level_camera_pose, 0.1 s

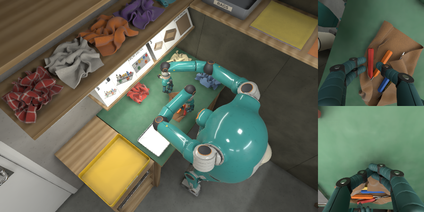R 87 1384 946, 12 98 -18, 62 6 78, 0, tips 0 -4 143, 12 3 144, -12 8 146. L 209 1380 795, 0 100 0, -98 0 22, 22, tips 0 20 145, 12 -19 146, -12 -19 146. Base. Camera 1422, 1 86 51, 100 -1 0
R522846487512598482562506578000t500500500i500500500m500500500 L552845449500600500402500522022t500500500i500500500m500500500 B500500500

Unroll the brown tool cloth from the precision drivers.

Rt500510495i500495498m500490495 L552846448500600500402500521025t500502501i500499500m500498500
